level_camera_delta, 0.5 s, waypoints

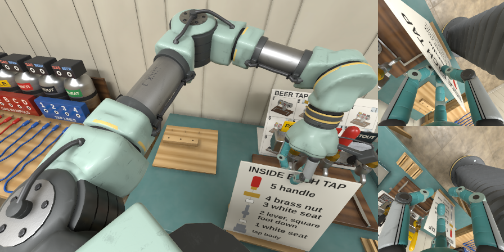R 444 301 -5, 0 100 0, -99 0 -12, 35, tips 0 -25 147, 22 13 147, -22 13 146. L 250 382 241, -5 98 -20, -22 -21 -95, 0, tips 0 8 146, 6 -5 144, -4 -5 145. Base. Head 45 42. Camera 670, 0 67 74, 100 0 0

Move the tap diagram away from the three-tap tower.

R500500500500500500500t500500500i500500500m500500500 L493489473511500497536t500471479i470519471m531521467 B500500500
